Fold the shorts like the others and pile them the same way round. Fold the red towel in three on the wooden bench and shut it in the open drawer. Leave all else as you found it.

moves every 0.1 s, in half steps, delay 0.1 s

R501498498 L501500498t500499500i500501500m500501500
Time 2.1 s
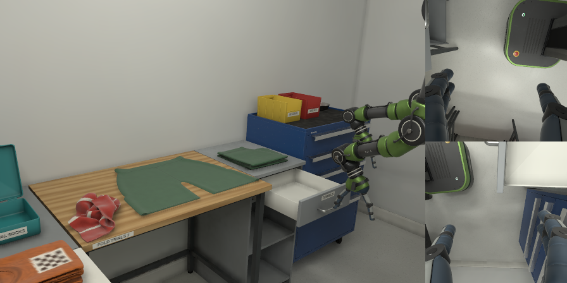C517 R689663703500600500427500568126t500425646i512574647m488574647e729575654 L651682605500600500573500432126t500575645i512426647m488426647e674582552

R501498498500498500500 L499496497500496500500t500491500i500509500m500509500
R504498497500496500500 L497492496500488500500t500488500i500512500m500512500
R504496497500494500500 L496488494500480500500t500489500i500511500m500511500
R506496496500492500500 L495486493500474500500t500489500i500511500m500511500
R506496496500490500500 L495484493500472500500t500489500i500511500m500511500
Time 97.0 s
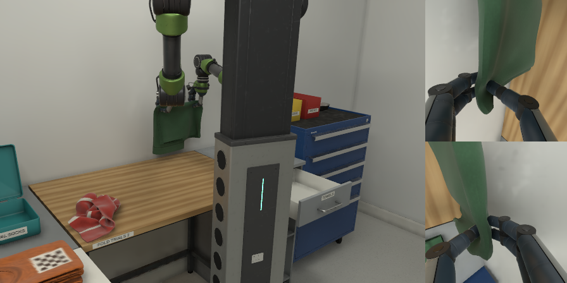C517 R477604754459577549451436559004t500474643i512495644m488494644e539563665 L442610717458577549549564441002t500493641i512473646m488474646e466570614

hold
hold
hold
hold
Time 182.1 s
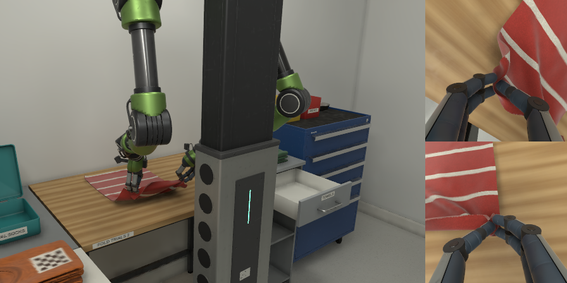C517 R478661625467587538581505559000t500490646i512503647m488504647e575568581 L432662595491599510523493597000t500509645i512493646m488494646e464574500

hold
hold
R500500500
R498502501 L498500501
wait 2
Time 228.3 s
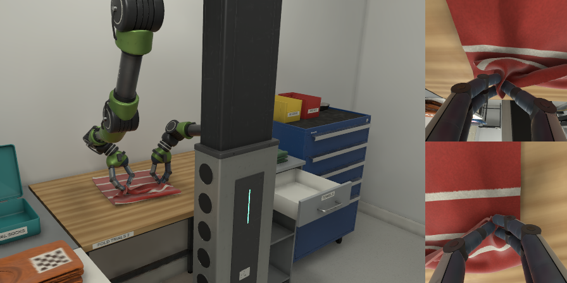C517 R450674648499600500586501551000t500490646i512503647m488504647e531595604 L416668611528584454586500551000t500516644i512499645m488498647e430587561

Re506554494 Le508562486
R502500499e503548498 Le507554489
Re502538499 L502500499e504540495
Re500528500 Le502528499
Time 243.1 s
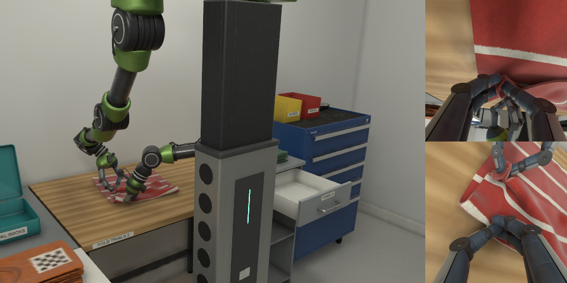C517 R424676605467577555541459581000t500501643i512502646m488504644e532605601 L402673622527585455583504556000t500515644i512498645m488498646e417586576

L492504502527502515500t500501501i500487501m500487500
L491504505529502515500t500502502i500488502m500488501
L491504508529502515500i500494501m500492501
L490502510527502515500i500498500m500498500
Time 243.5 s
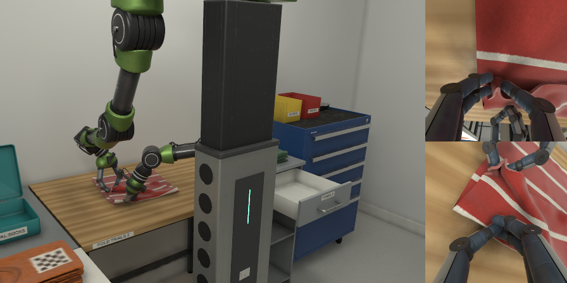C517 R424676605467577555541458581000t500501643i512502646m488504644e532605601 L400674623518594470583502556015t500517646i512485647m488484647e425594564

L488500511524502514500
L486498515520502511500
L485498518518502511500m500501500
L483498519518502511500
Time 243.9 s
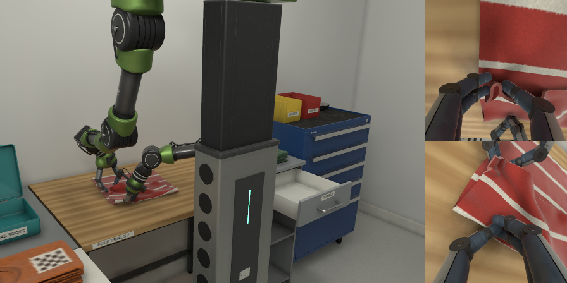C517 R424676605467577555541458581000t500501643i512502646m488504644e532605601 L397674626511598482583501555015t500517646i512485646m488484646e427597560

L485498518517502509500
L487498514517502509500
L489494513514502508500
L491492512511504507500
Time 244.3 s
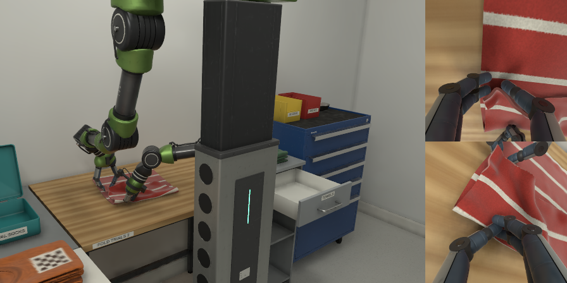C517 R424676605467577555541458581000t500501643i512502646m488504644e532605601 L395674629505599491584500554015t500517646i512485646m488485646e428598558

L493488511510504506500
L494484510
L495480507506502503500
L495476507506502503500
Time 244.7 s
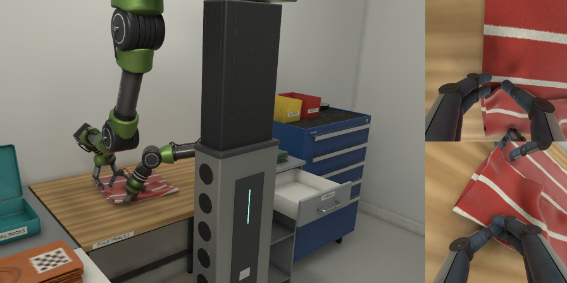C517 R424676605467577555541458581000t500501643i512502646m488504644e532605601 L393672631503600495585500553015t500517646i512485646m488485646e429598558

L497476506506502503500
L500476504506502503500
L502476503506502503500
L501478502
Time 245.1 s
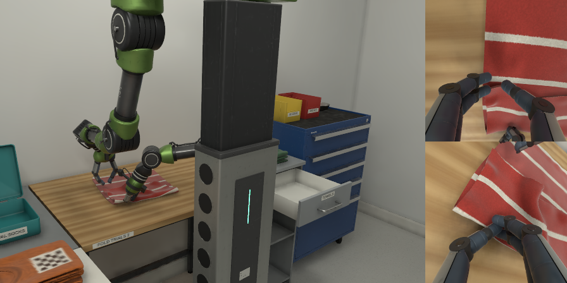C517 R424676605467577555541458581000t500501643i512502646m488504644e532605601 L393668632501600499586500552015t500517646i512485646m488485646e430599556

L501484502504502502500
hold
hold
hold
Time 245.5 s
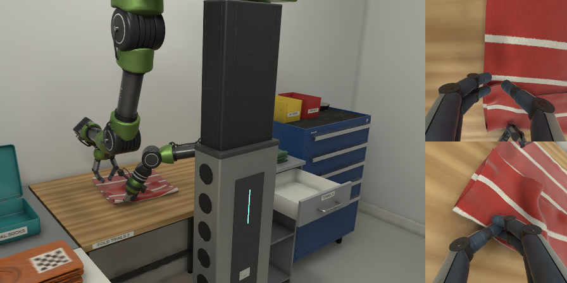C517 R424676605467577555541458581000t500501643i512502646m488504644e532605601 L393666632500600500586500551015t500517646i512485646m488485646e431599555

R506490499496502500500 L506498494t500494499i500504500m500504500
R508472498491504500500 L510498490i500505500m500505500
R512458500488506502500 L514498485t500494500m500505500
R513450502488508502500 L518498483499500498500t500495500i500505500m500505500
R515458505484512500500 L517498486t500495500i500505500m500505500
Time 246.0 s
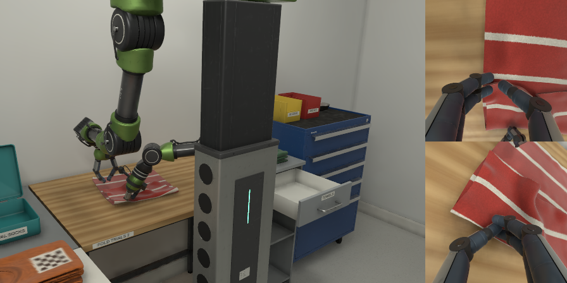C517 R425672605468579552543463582000t500501643i512502646m488503645e535605602 L394666631500600500586500551004t500511646i512489646m488490647e432600553

R514470513481516499500 L515500487t500495500i500505500m500505500
R517480522476520498500 L512502489t500499500i500502500m500502500
R522484531473522497500t500515491i500485492m500487494 L510502490t500494497i500505498m500505498
R528486541473524497500t500513492i500487493m500489495 L509502492t500487493i500510495m500511495
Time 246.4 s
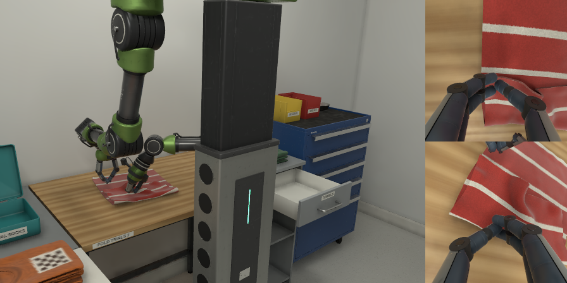C517 R428667608473585546550472582000t500501643i512502646m488503645e537605602 L396666629500600500586500551000t500506645i512494647m488494647e434601552

R533488550471524498500t500506496i500492496m500495497 L509504492t500480488i500516492m500516492
R534492556470526496500t500500499i500497499m500499500 L509504492t500483490i500514493m500514493
R533492562470526496500t500497501i500501500m500503501 L508506493t500490495i500508496m500508496
R530494561470526496500t500498501 L508506493t500498499i500502499m500503499
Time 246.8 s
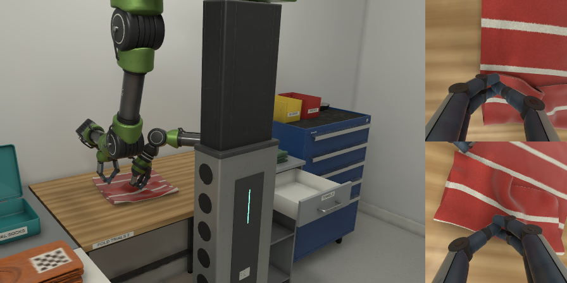C517 R433666616481592534560484578000t500498643i512503646m488504645e540605601 L398667628500600500586500551000t500501643i512497645m488497645e435601550

R526496561470526496500 L508508493t500502501i500498501m500499500
R517500562471528493500t500499500 L509508492t500502501
R509504564473528490500 L509506492m500499500
R499508567475528489500 L509506492
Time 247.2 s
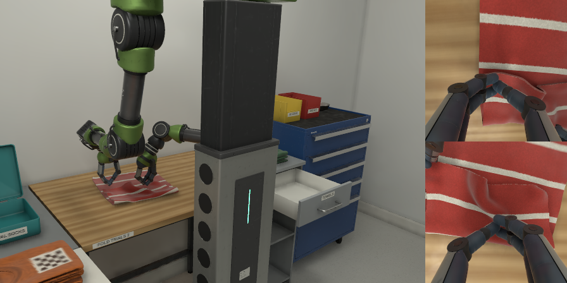C517 R436666626488597520571495570000t500497644i512504646m488506646e537605601 L399668627500600500586500551000t500504644i512495646m488495646e436602549

R495512567476526491500t500499500 L508506493
R490516563476526491500 L508508493m500501500
R490518556478524490500 L508510493
R493522545482522492500 L508514493
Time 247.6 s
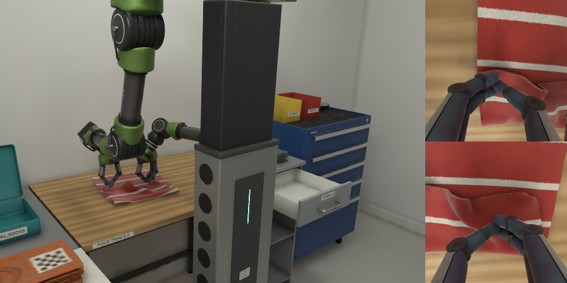C517 R435668636496600507581499559000t500497643i512504646m488506646e528605605 L400670626500600500586500551000t500504644i512495646m488495646e437602548

R496524534487516494500t500499500 L508516493
R498532522491510496500 L508520493t500499500i500501500
R498538513i500501500m500499500 L506524494
R499530507 L505520497
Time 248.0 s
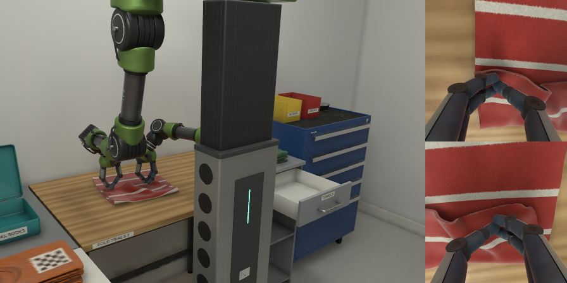C517 R434673641500600500586500552000t500496643i512504646m488506646e524604608 L401673625500600500586500551000t500504644i512495646m488495646e437602548

hold
Rt500504499i500497499m500497499 Lt500496498i500504498m500504498
Rt500512494i500491496m500491496 Lt500488493i500510495m500511495
Rt500519489i500484492m500485492 Lt500481488i500516491m500516491
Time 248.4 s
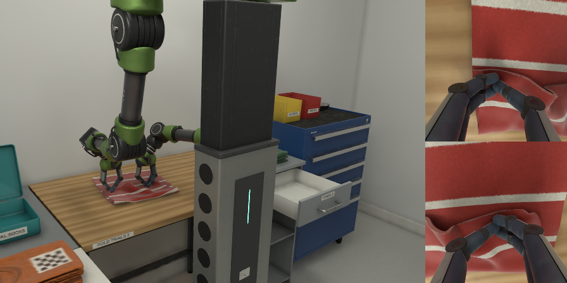C517 R434676642500600499586500551000t500497643i512504645m488505646e523604608 L401675625500600500586500551000t500503644i512496646m488496646e437602548

Li500515492
Lt500483490
Lm500514493
Rt500516491 L501500497t500485491
Ri500485492 L501502497t500485491
L502504499
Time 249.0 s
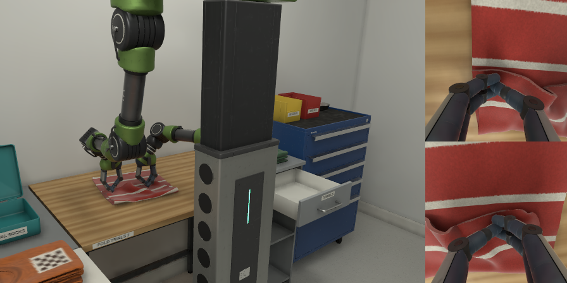C517 R434676642500600499586500551000t500501642i512502645m488504645e523604608 L401675625500600500586500551000t500500642i512497645m488498645e437602548

L502504499
L500504500
L500506500
L500506500
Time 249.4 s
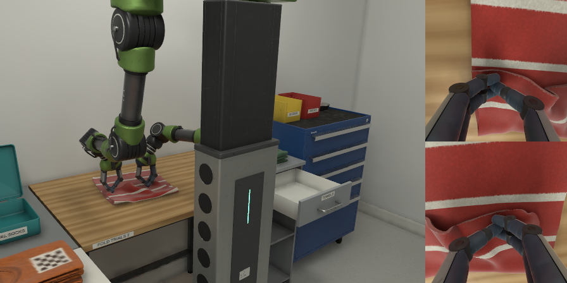C517 R434676642500600499586500551000t500501642i512502645m488504645e523604608 L401676625500600500586500551000t500500642i512497645m488498645e437602548

L502506499
hold
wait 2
R503500501
R509500504
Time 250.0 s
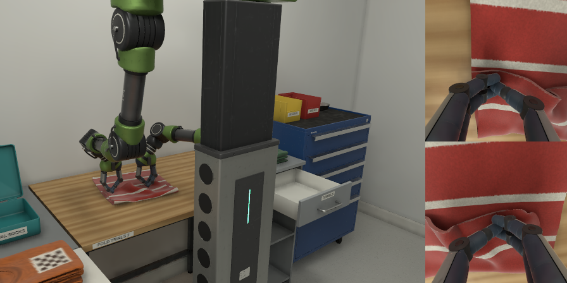C517 R434676642500600499586500551000t500501642i512502645m488504645e523604608 L401676625500600500586500551000t500500642i512498645m488498645e437602548

R515502505
R517500506
R518500508 L502504499
R520500507
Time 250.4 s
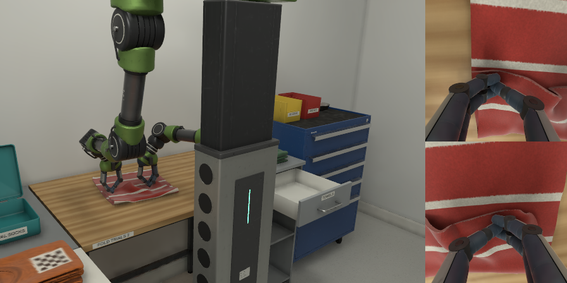C517 R436676643500600499586501551000t500501642i512502645m488504645e524604608 L401676625500600500586500551000t500500642i512498645m488498645e437602548

R520502507
R518502508
R518502508
R519500510
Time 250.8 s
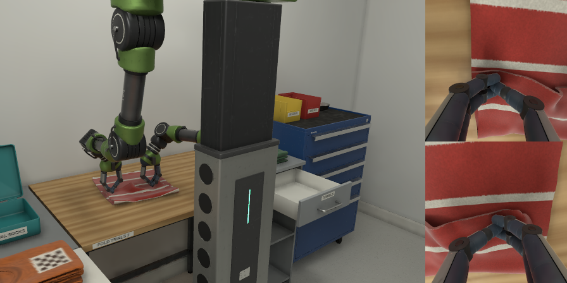C517 R439676645500600499586501551000t500501642i512502645m488503645e526605607 L401676625500600500586500551000t500500642i512498644m488498645e437602549

R519500510
R519502510
R518502508
R518502508
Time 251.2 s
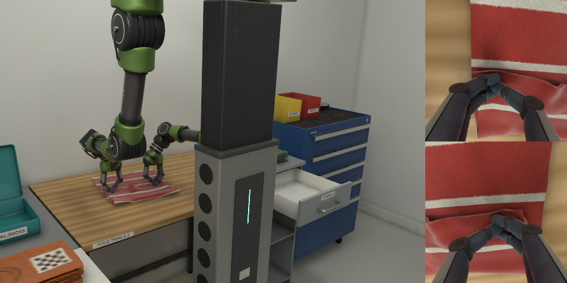C517 R442676646500600499586501551000t500501642i512502645m488503645e527605607 L401676625500600500586500551000t500500642i512498644m488498645e437602549

R518500508
R519500510
R519502510
R518502508
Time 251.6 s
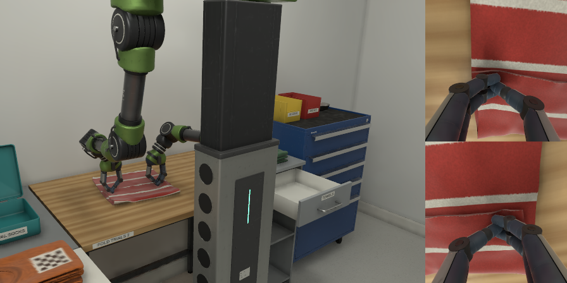C517 R445676648500600499586501551000t500501642i512502645m488503645e528605606 L401676625500600500586500551000t500500642i512498644m488498645e437602549

R516502507
Ri500486493
R508500502
R504500500
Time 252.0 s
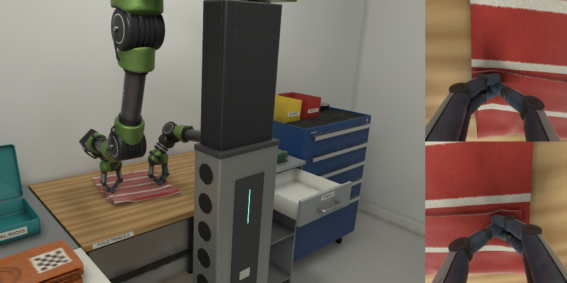C517 R447676649500600499586501551000t500501642i512501645m488503644e529605606 L401676625500600500586500551000t500500642i512498644m488498645e437602549

hold
hold
R502482499t500515491 L501484497m500513493
R500462500t500505496i500495497m500496497 L502464499t500495496i500504497m500504497
R498448504t500486502i500512501m500512501 L499448503t500514502i500488501m500488501
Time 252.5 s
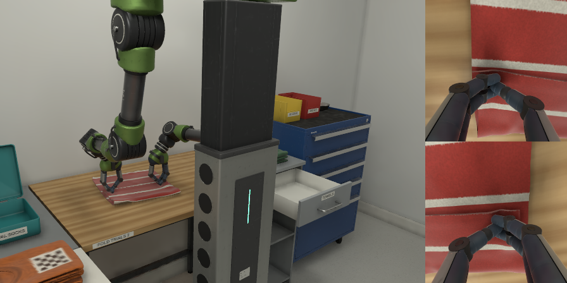C517 R447674649500600499586501551000t500501642i512502645m488504645e529605606 L401675625500600500586500551000t500500642i512497645m488497645e437602548

R494442510502500499500t500478503i500519501m500517501 L495442507t500526503i500483501m500480501
R491444524t500473504m500516502 L488442519499500503500t500524504i500478503m500482502
R483446539503500498500i500517501m500516501 L479446532t500517502i500483502m500484501
R474450559m500510501 L469450550498500504500i500490501
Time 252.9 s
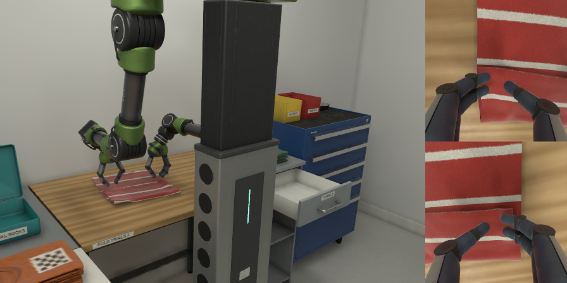C517 R446665652500600500586500551028t500475645i512520646m488521646e528605607 L399666627499600500586501551030t500525645i512477647m488479646e436602550

R466452574502500496500 L462454563
R464460583 L457460570
R465466584 L457466570499500503500
R463472581 L459472569
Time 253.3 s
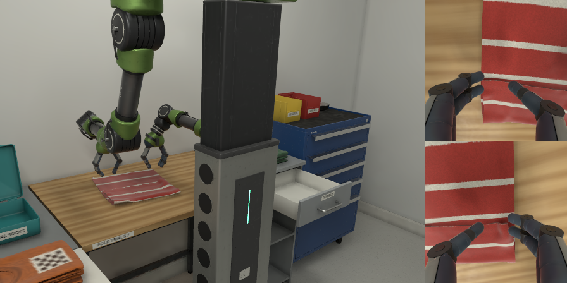C517 R440659665502600501586498551038t500472645i512527646m488527647e519603616 L392659638498600499586502551038t500528645i512473647m488474646e429597560

R464476578 L460476567
R464480574 L460478567
R464482571 L461482566
R465486568 L463484565
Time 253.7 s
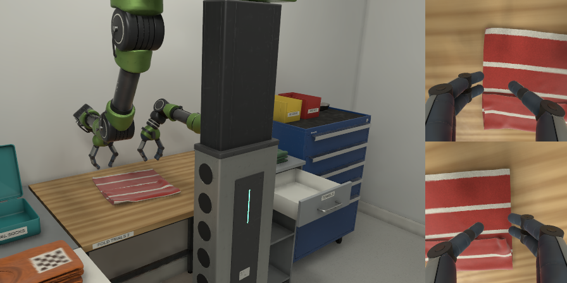C517 R433656677502600501586498551038t500472645i512527646m488527647e510599625 L385656649498600498586503551038t500528645i512473647m488473646e422590571

R466488565 L466488561
R468492562 L467490555
R472492553 L472494548
R481494536 L479494532
